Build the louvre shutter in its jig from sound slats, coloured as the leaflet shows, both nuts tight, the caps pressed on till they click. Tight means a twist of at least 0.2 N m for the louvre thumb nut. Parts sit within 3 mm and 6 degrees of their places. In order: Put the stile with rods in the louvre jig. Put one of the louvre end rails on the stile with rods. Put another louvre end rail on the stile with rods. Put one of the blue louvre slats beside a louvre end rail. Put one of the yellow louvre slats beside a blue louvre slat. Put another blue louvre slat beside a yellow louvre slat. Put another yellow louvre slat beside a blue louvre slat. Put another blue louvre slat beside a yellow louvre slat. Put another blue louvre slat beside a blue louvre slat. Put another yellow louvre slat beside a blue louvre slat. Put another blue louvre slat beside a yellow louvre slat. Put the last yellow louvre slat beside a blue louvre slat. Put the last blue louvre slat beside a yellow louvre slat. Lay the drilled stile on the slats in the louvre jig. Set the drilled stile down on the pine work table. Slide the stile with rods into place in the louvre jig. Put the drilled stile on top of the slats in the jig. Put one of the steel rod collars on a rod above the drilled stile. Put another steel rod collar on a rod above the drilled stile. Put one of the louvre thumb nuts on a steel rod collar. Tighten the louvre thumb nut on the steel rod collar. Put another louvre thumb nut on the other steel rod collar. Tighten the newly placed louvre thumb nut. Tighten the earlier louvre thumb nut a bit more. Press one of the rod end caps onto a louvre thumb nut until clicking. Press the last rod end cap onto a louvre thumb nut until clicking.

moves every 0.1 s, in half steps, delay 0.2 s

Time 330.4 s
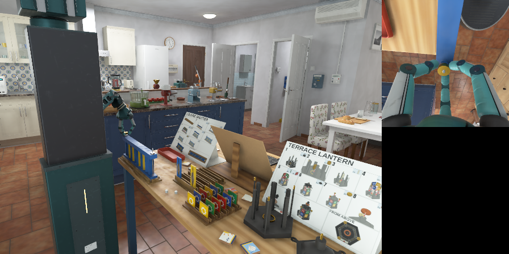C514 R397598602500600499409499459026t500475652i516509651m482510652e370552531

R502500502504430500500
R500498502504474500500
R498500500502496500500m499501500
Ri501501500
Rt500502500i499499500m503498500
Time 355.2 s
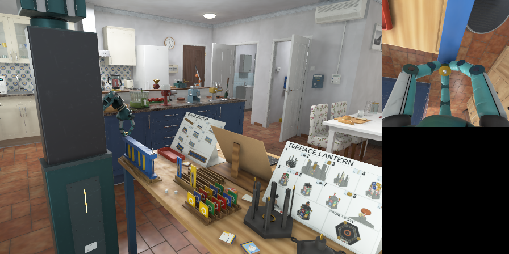C514 R397599603500600501401500488021t500480652i515509651m484509651e369549536

R500498500498600500500t500499500i501500500m499500500
R500498500498522500500t500499500i501501500m499501500
R500498500498438500500i499500500m501500500
R498500498500394500500i500500499m499500500
R500500496500386500500t500499500
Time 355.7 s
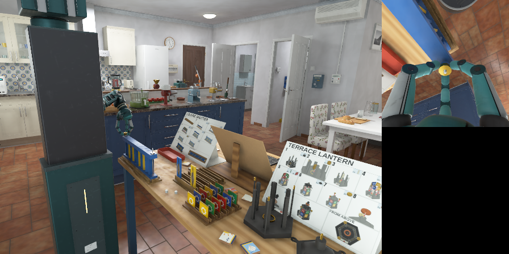C514 R397599603500600500404500527025t500478652i518510652m483510651e370544543

R500500496500388500500t500500499
R502500500500388500500
R502500500500386500500t500501500
R502500500502394500500
R500500500502434500500
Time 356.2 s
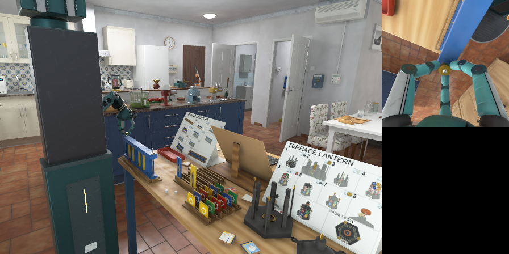C514 R397599603500600499427499431025t500478651i518510651m482510651e370553528

R500500500502474500500i499499500
hold
hold
Rt500501501i502501501m500500501
R500500498t500503501m502499501
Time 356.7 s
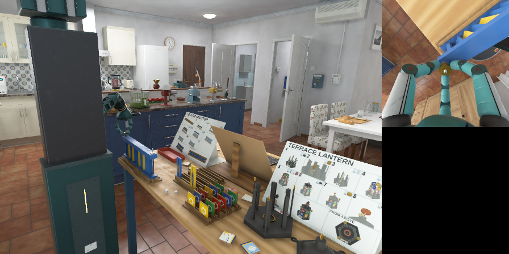C514 R397599603500600500451500413026t500478652i518510652m482510651e371554525

R500500498500502500500t500504501
R500502498500510500500t500501500m504498501
R500502498498546500500t500502499i499499500m501499500
R498502498498586500500t500508497i492496497m508496496
R498500500500608500500t500513494i486492493m514492492
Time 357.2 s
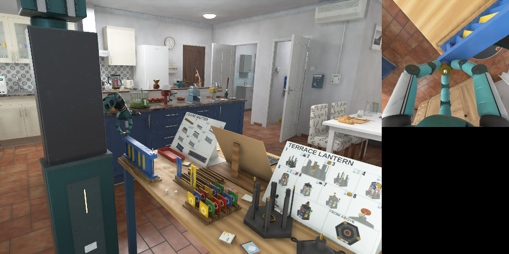C514 R397599603500600500439500420025t500479653i519511652m483510653e371554526

R500500500500612500500t500516492i484491491m517490489
R502498502500614500500i486492492
R500498500500614498500t500511495i490494495m512493493
R500498500500614498500t500504499i497498499m504498499
R500498500498600500500t500499500i501500500m499500500
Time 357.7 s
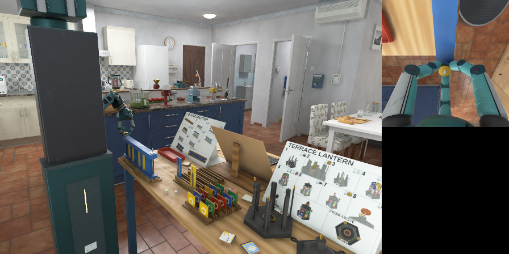C514 R397599603500600500400500508020t500481652i516509651m484509652e369547539

R502498500498522502500t500499500i501501500m499501500
R502498500500438502500i500500499m501500500
R500498498500394500500m500500499
R498498498500386498500t500498500i502501500m498501500
R498500498500386500500t500497500m497501500
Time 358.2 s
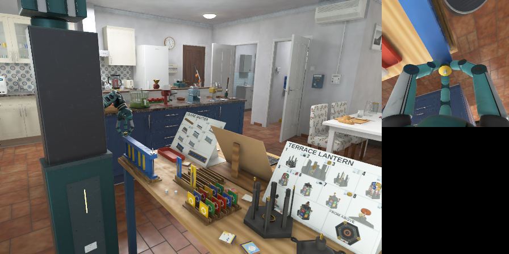C514 R397599603499600500400499508024t500479653i518510651m483510652e370546539

R500500498502386500500t500504499i501501501m499500500
R502500500502386500500i498499501
R502500500502394500500t500503500i498499501
R500500500502432500500t500499500i497498501
R500500500502482500500t500498500i496498500
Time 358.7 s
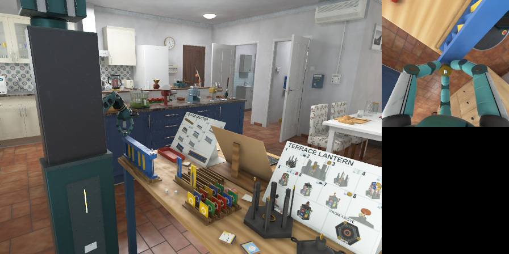C514 R397599603500600499441500419025t500481653i518510652m481511652e371554526

R498500500500542502500i496497500
R498500500500588502500t500504499i497498498m503498499
R498502502500610500500t500509497i492496495m508495496
R500500502500614498500t500513495i488493493m513492494
R500500502500614498500t500513494i484491491m516491492
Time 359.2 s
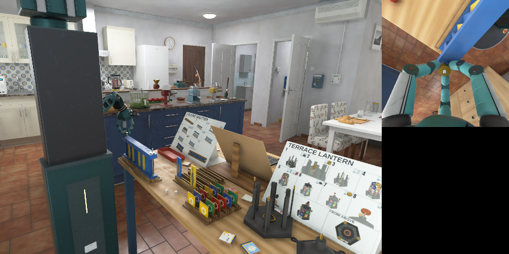C514 R397599603499600500414499449022t500481652i516509652m482510652e370552530

R498498502500616498500t500510495i487493493m512493494
R498498502498616500500t500503499i496498498m504498498
R498498502498600500500t500499500i501501500m499500500
R500498502498524500500t500498500i502501500m498501500
R500498502498440500500t500500499i500500499m499500500
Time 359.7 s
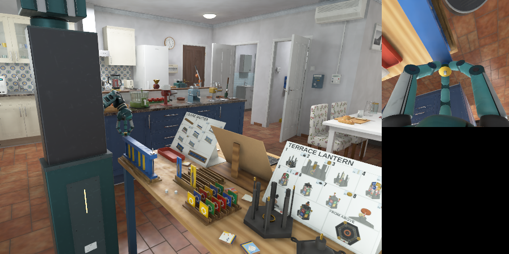C514 R397599603500600500410500544023t500480652i516509652m482510652e371542545

R498498500500396500500t500500499i500500499
R498498496500386500500t500498500i501501500m498501500
R500500496500386500500m499500500
R502500500500388500500i502501501m501499501
R502502500502388500500m503498501
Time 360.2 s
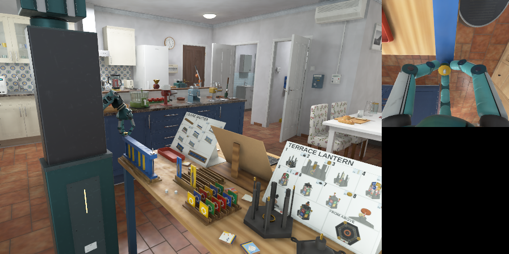C514 R397599603500600499406499466028t500477652i518510652m480511652e369550533

R502502500502394500500
R500500498502432500500m504497500
R500498498502482500500m505497500
R500500498500542500500t500502499i496498498m504498498
R500502500498588500500t500508497i490494495m510494494
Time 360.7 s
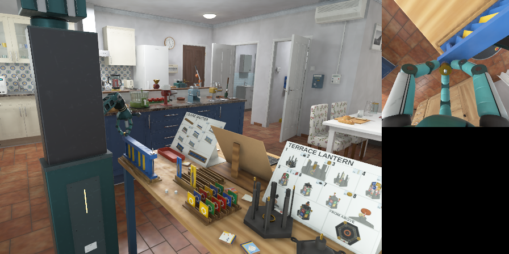C514 R397599603500600500449500414026t500477652i519511652m484509653e371554525

R500502500500610500500t500513495i484491492m516491490
R502500500500614498500t500514494i486492492m516491490
R502498500500614498500i487493493m515491491
R502498500498614500500
R502498498498614500500
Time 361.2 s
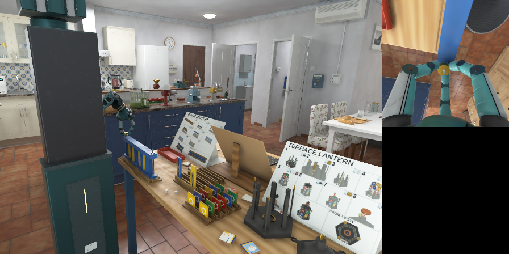C514 R396599603500600500401500488020t500479652i515508650m486508652e369549536

R502498498498606500500m515491491
R504498497498568500500
R504498497500526500500
R503498494
R501498494500500502500
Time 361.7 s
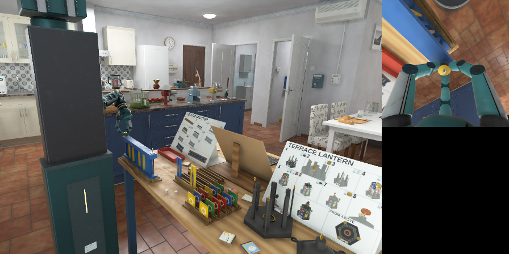C514 R397599604501600500417501556020t500479651i515509650m486508652e371540548

hold
hold
Rt500509496i490494495m511493494
Rt500503499i497498499m504497498
Rt500499500i501500500m499500500
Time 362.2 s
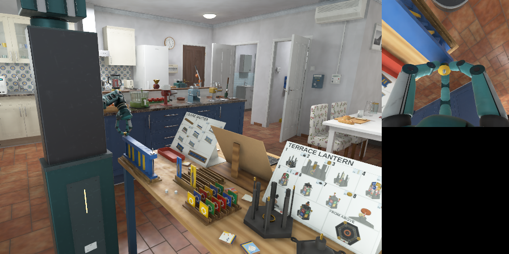C514 R397599603500600500417500556020t500479652i515509651m486508652e371540548

R502496496t500499500
R502488496500494500500t500498500i501501500m499501500
R502480498500486500500t500497500i502501499m499500499
R500468498500476502500t500495500i504502500m496502499
R500460500500472502500t500497500i505503500m493504499
R498462500500476500500t500498500i505503501m494503500
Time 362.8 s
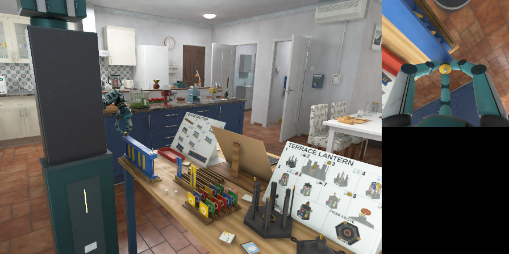C514 R397596603501600500414501551027t500476652i518510651m482510652e371541546

R498472502500482500500t500499501
R500486500500490500500i502501501m499501501
hold
hold
hold
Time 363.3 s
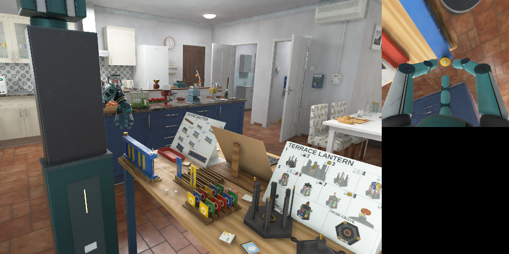C514 R397589603500600500407500537038t500473653i523513652m476514652e371542545

B499500504
B498500515
B496500532
R496500500 B494500549
B492500561
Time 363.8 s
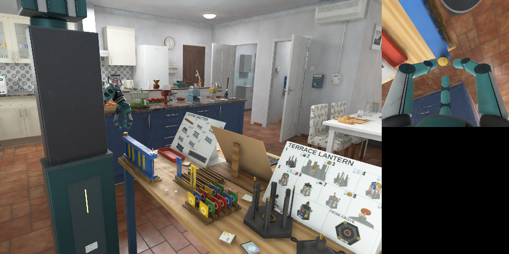C514 R392589603500600500405500533039t500473653i524514652m476514653e368542544

B491499569
B491499571
R500500500500498500500 B491499569
R500500500 B492499562
B493500552
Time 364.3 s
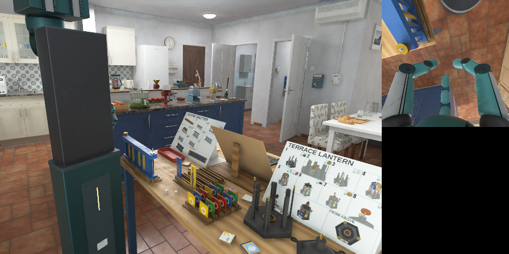C514 R364589600500600500400500509039t500473653i524514652m476514653e355542537

B495500537
B497500521
R502500502 B497500505
R504500502500502500500 B492500496
B484500491
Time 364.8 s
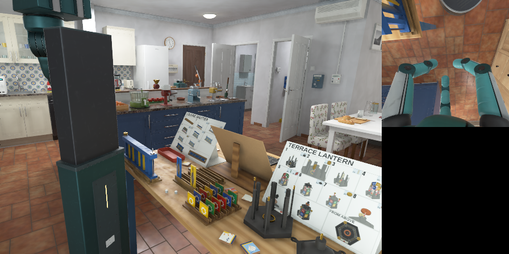C514 R352589596501600500400501496039t500473653i524514652m476514653e350542533

B475500488
B466500484
B458501480
B450501477
B444501475
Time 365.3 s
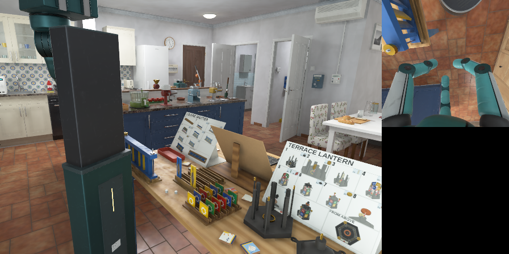C514 R370589591501600500400501502039t500473653i524514652m476514653e366542528

B439501473
B435502470
B431502469
B428502469
B428502468
